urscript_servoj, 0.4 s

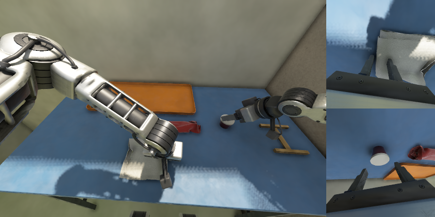R joints 93 73 -112 114 70 -38 22, 477 -271 76, 51 28 -81, -48 87 0, 76. L joints 95 10 -119 120 -113 67 -69, 313 9 17, 21 -2 -98, 10 99 0, 38. Torso joints 385. Base. Camera 121 4 460, 70 3 -71, 4 -100 0
servoj([1.6194, 1.2676, -1.9517, 1.9967, 1.2162, -0.6650, 0.3764]) # right
rq_move(78) # right
servoj([1.6525, 0.1822, -2.0771, 2.1026, -1.9794, 1.1729, -1.2063]) # left
rq_move(167) # left
set_torso([0.385])
set_base([0.000, 0.000, 0.0000])

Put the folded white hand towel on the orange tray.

servoj([1.6194, 1.2670, -1.9517, 1.9954, 1.2176, -0.6648, 0.3753]) # right
servoj([1.6504, 0.1795, -2.0835, 2.1001, -1.9857, 1.1676, -1.2205]) # left
rq_move(255) # left
